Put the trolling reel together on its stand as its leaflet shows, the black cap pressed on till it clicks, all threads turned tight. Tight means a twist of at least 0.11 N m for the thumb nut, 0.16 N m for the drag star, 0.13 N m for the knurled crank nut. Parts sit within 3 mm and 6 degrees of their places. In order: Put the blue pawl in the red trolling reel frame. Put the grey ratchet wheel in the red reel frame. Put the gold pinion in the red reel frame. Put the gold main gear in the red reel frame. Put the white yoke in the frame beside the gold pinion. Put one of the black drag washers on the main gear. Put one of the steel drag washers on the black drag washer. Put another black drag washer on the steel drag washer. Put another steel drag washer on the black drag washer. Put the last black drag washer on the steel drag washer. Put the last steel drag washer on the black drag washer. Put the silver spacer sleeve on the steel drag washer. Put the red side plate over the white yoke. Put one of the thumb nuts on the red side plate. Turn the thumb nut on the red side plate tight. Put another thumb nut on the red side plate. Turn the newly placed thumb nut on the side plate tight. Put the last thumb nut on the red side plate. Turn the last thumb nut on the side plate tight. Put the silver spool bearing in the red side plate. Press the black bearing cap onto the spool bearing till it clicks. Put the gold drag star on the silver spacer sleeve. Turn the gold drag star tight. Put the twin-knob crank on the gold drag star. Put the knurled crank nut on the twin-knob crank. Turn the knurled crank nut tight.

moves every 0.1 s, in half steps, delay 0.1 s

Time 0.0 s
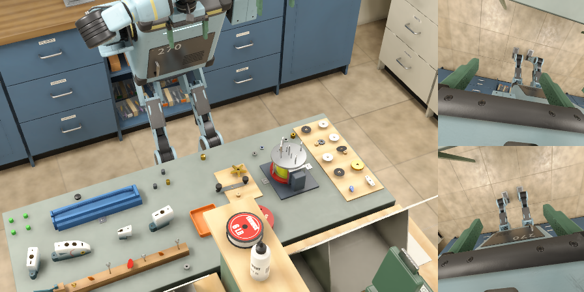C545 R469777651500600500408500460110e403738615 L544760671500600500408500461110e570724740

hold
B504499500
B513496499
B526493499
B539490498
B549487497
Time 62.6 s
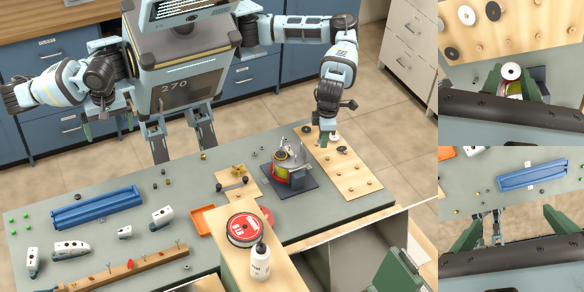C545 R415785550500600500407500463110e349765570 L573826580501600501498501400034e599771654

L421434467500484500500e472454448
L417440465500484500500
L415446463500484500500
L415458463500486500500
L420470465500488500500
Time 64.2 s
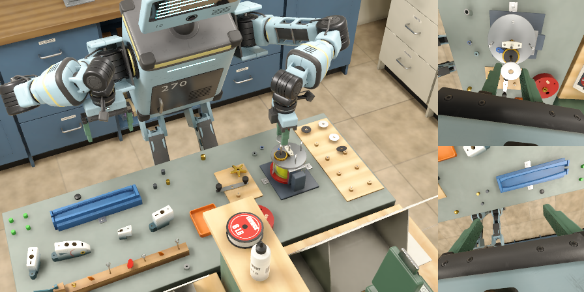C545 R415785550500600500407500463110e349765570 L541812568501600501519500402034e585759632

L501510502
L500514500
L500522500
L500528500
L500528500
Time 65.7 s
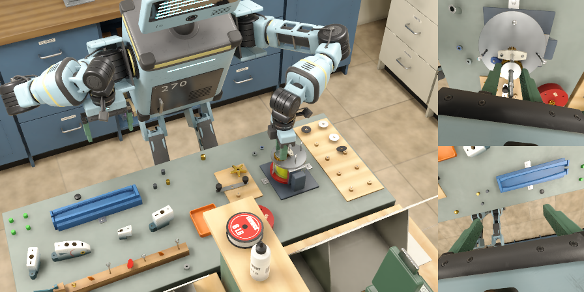C545 R415785550500600500407500463110e349765570 L541828568501600501519500402034e587767631

hold
L500500500500500500510
L500500500500500500507
hold
hold
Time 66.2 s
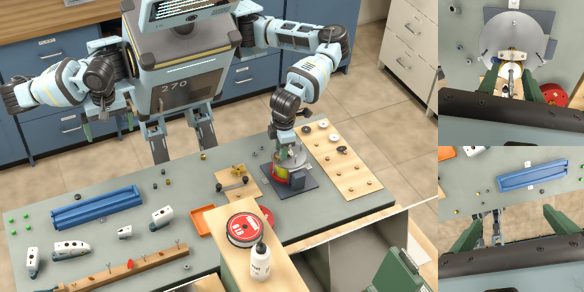C545 R415785550500600500407500463110e349765570 L541829568501600501519500402041e587767631

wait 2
L500474500
L500444500e494468505
L502420506
L507414518500500500505
L523446543
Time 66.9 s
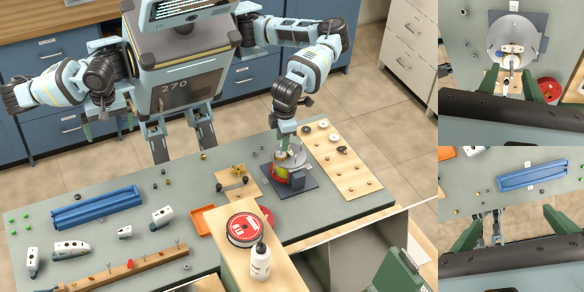C545 R415785550500600500407500463110e349765570 L542813570501600500519500402046e587760634

L538490568
L542530579
L541550578
L541558578e538534580
L540558576e529530580
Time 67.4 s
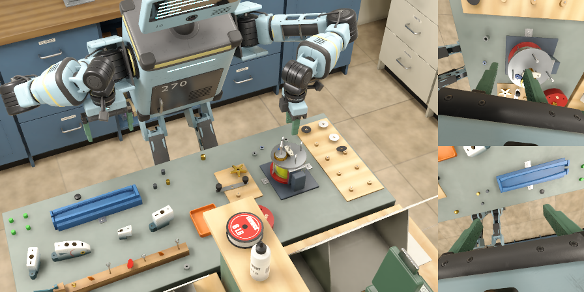C545 R415785550500600500407500463110e349765570 L554820590502600500519500402046e598766654

L540558576
L540558576
L540558576
L540558576
L536558569
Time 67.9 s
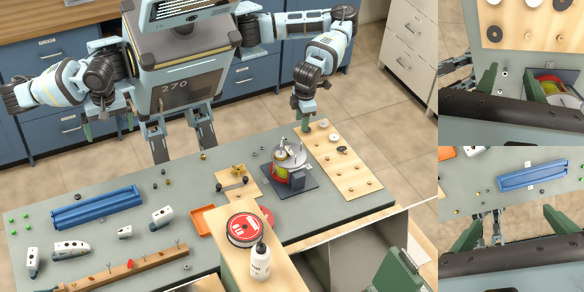C545 R415785550500600500407500463110e349765570 L566836611502600500519500402046e604777678

L530558555
L521550538
L512538521
L504520507
L500506503
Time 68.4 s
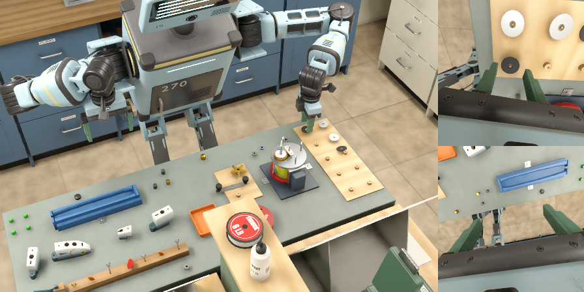C545 R415785550500600500407500463110e349765570 L571848619501600500519500402046e603783690

hold
hold
L502508499
L502516499
L500518500
L500516500
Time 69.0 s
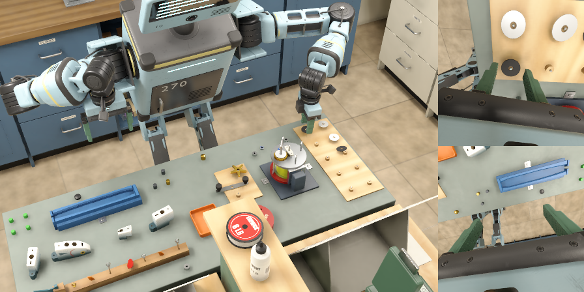C545 R415785550500600500407500463110e349765570 L571850619502600501519500402046e603784689

L500510500
hold
hold
L500500500500502500460
L500500500500502500460
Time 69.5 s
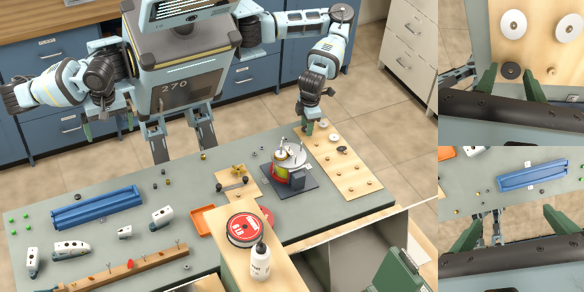C545 R415785550500600500407500463110e349765570 L571852620501600501519500402039e603784689

L500500500500500500460
hold
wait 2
L499474496
L494446489
L484430471e505470468
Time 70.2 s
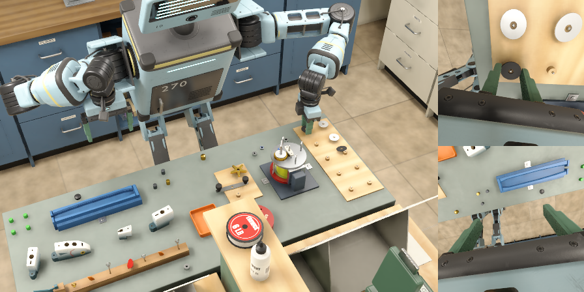C545 R415785550500600500407500463110e349765570 L571848619502600500519500402034e603783689

L473424452e506460438
L466426437e499454420
L463434430
L462438425
L460442424
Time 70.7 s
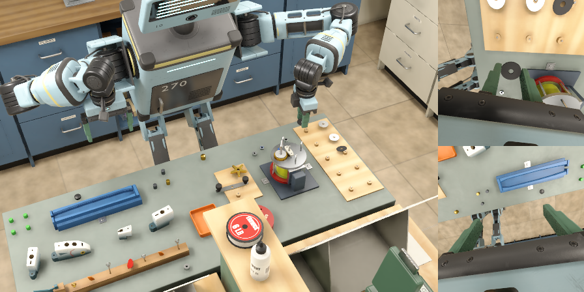C545 R415785550499600500407500463110e349765570 L563830606502600501519500402034e603773672

L459444422
L458448421e470458416
L455450418e464458418
L457454419e459468419
L459462422e457474426
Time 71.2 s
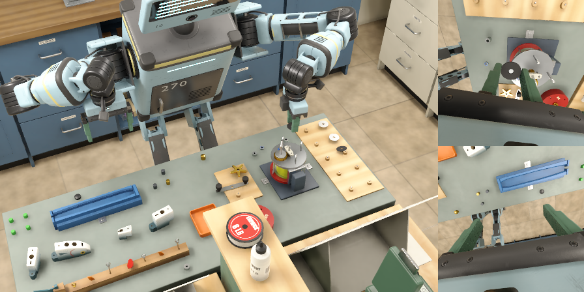C545 R415785550499600500407500463110e349765570 L551815584502600501519501402034e595762648

L464474428
L474496446
L485514469
L494514487
hold
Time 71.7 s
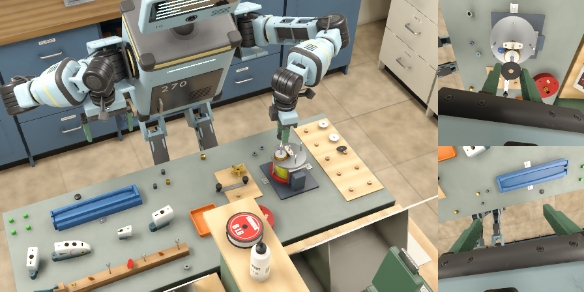C545 R415785550500600500407500463110e349765570 L541811568501600501519501402034e585759632

hold
hold
L501502502
L501504502500498500500
L500508500
L498510501
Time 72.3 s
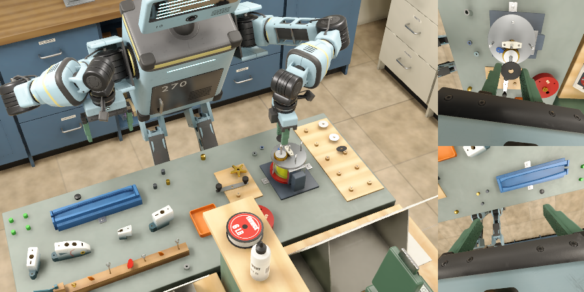C545 R415785550500600500407500463110e349765570 L541812568501600501520500402034e585759632

L498512501
L500514500
L500524500
L500532500
L500536500
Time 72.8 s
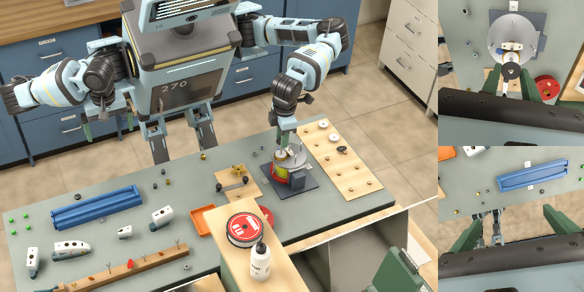C545 R415785550500600500407500463110e349765570 L541817568501600501520500402034e586762632

L500536500
L500538500
L500536500
L500526500e502508499
L500516500
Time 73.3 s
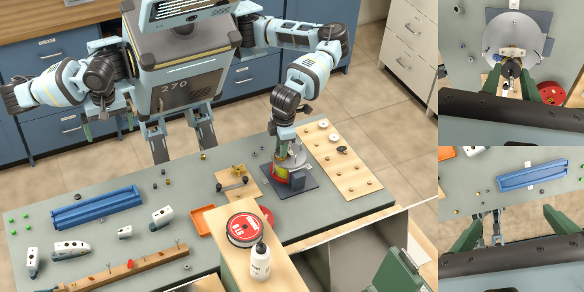C545 R415785550500600500407500463110e349765570 L541827568501600501520500402034e587766631

L500506500
hold
hold
L500500500500500500510
L500500500500500500507
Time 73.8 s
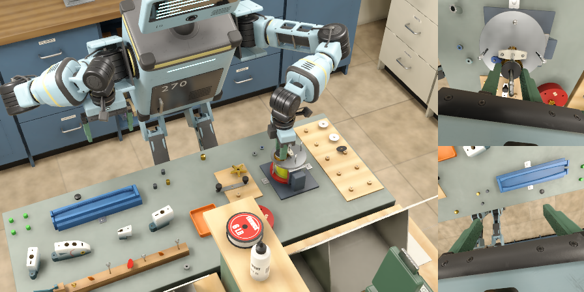C545 R415785550500600500407500463110e349765570 L541828568501600500520500402039e587766631

hold
hold
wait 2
L500474500500504500500
L500446500500508500500
L504424502500512500500
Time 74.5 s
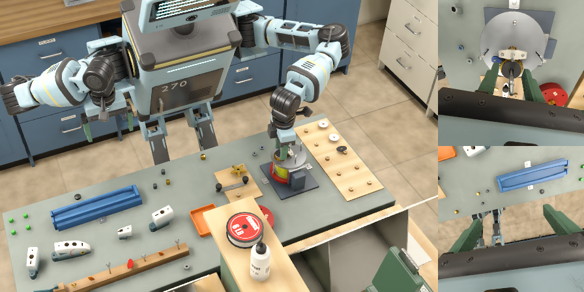C545 R415785550500600500407500463110e349765570 L541824568501600500517500402041e587764631

L512418511500516500505e500464518
L535440530500518500500e517474543
L558478548500518500500
L570514556500518500500
L570536556500518500500
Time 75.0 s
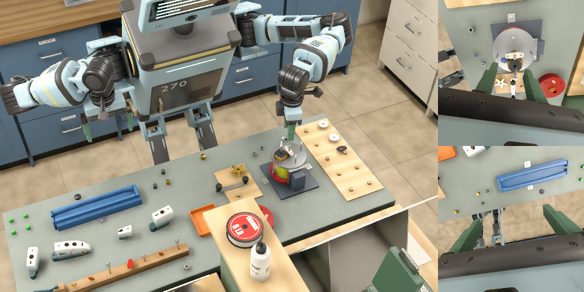C545 R415785550500600500407500463110e349765570 L551810576501600500502500400046e593761644

L570548556502518499500
L567548556502518499500
L567548556500518500500e525532575
L567546556500518500500e521528579
L568546558500518500500e515532575
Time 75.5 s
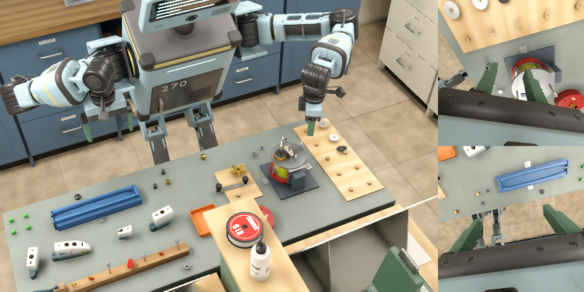C545 R415785550500600500407500463110e349765570 L569822589501600500486500401046e601770660

L567548556500518500500e510532572
L567550553502518499500
L563552552502518499500
L552558545500518500500
L540562532500516500500
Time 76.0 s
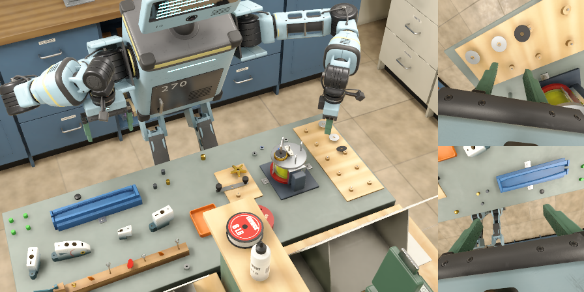C545 R415785550500600500407500463110e349765570 L588835604501600501469501405046e604778680

L524554519500512500500
L510540510500508500500
L504522502
hold
hold
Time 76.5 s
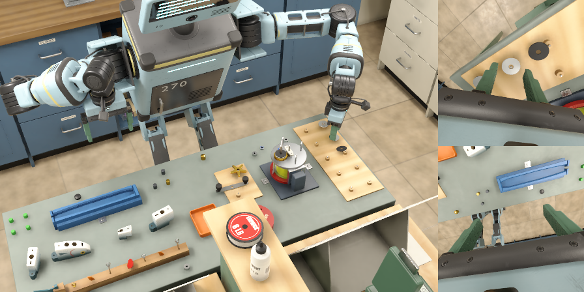C545 R415785550500600500407500463110e349765570 L594848609501600501459501409046e604783685

hold
hold
L499508498
L499514498
L500516500
L501516502
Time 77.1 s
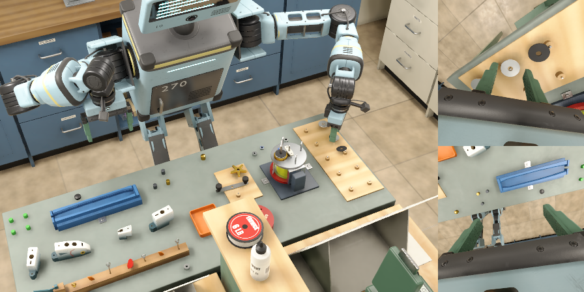C545 R415785550500600500407500463110e349765570 L594850608501600500459501409046e604783685

L500510500499500498500
hold
L500500500
L501500502500500500460
L500500500500500500460
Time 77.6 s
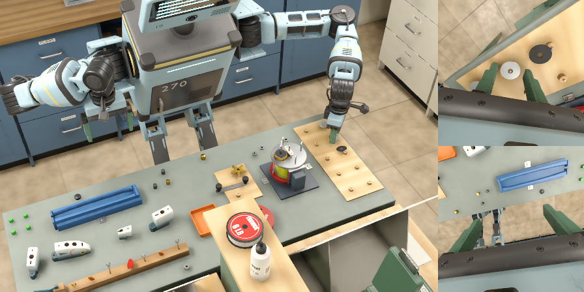C545 R415785550500600500407500463110e349765570 L594852608501600500459500409045e604784685

L500500500500500500460
L500500500500500500490
L500500500500500500490
L500500500500500500490
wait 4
L497476497500496500500
L491452492500492500500
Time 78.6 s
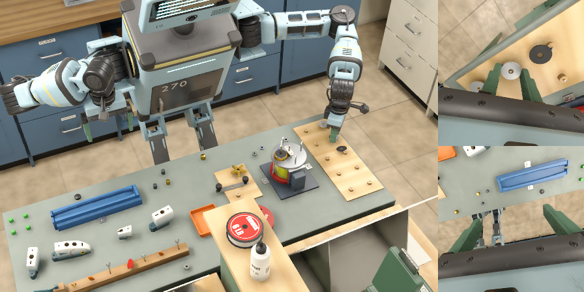C545 R415785550500600500407500463110e349765570 L594850608502600500460500408035e604783685

L475436479500488500500e502478480
L459430466500482500500e502470465
L447430458501480502500
L441438453501480502500
L438444447500478500500
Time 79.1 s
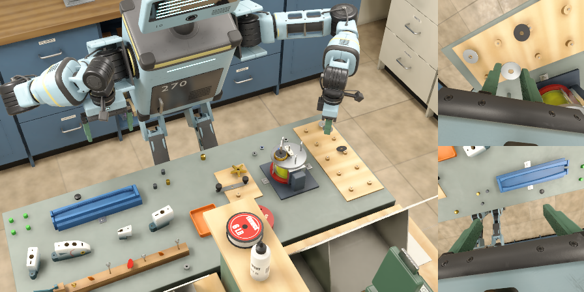C545 R415785550500600500407500463110e349765570 L582831599502600500476500403035e603776675

L436448447500478500500
L436452447500480500500e486464429
L434452445500480500500e480458428
L433454444498478501500
L433456444498478501500
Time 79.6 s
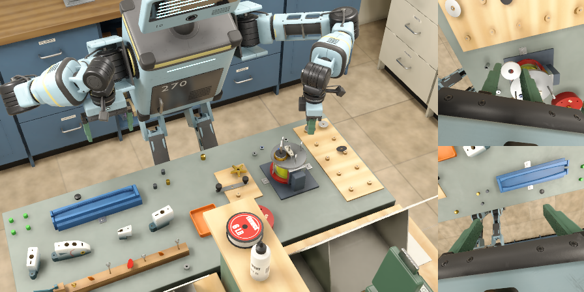C545 R415785550499600500407500463110e349765570 L563818585502600500497500400035e598766654

L433458444500480500500
L432462442500480500500
L434470445498482501500e458470433
L441480453498484501500e460472445
L459500466500488500500e473490460
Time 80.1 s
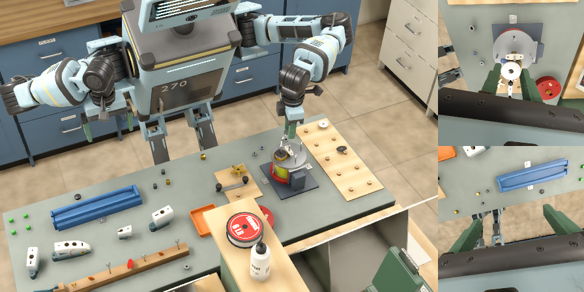C545 R415785550500600500407500463110e349765570 L544809571502600500515500401035e587758636

L476516481500492500500
L491514492
hold
hold
hold
L503502500500498500500
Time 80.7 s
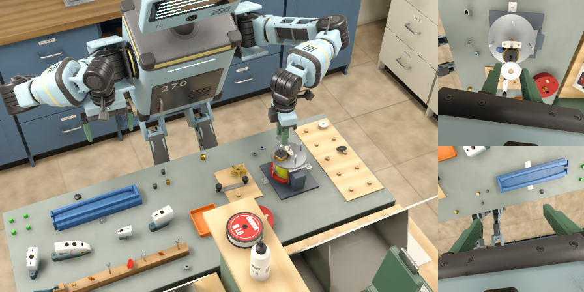C545 R415785550500600500407500463110e349765570 L541811568502600500519500402035e585759632

L503504500
L501508502500500500500
L500510500
L500512500
L500514500
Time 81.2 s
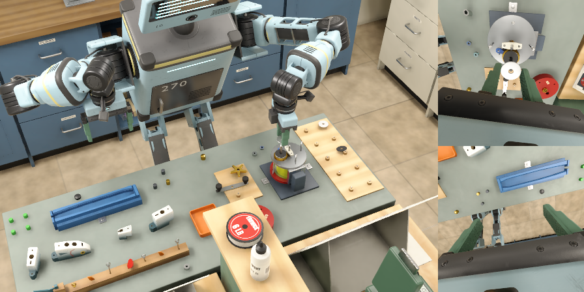C545 R415785550500600500407500463110e349765570 L541813568502600500519500402035e586760632

L500522500
L500532500
L500536500
L500534500
L500536500
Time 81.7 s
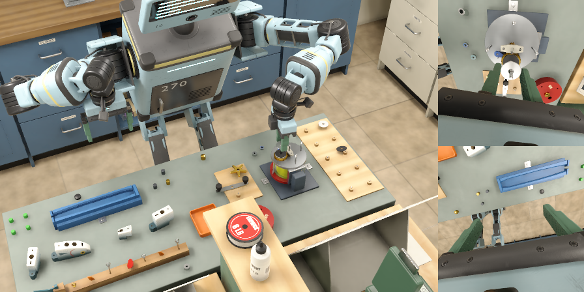C545 R415785550500600500407500463110e349765570 L541820568502600500519500402035e587764632

L500534500
L500524500
L500514500
L500506500
hold
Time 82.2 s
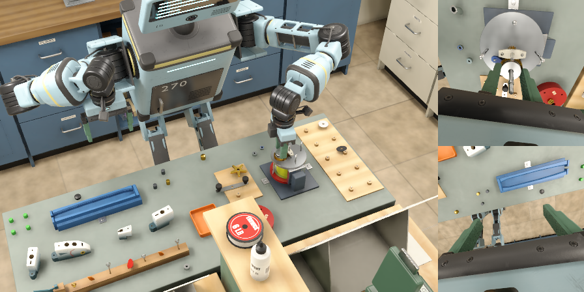C545 R415785550500600500407500463110e349765570 L541827568502600500519500402035e587766631

hold
L500500500500500500510
L500500500500500500506
hold
hold
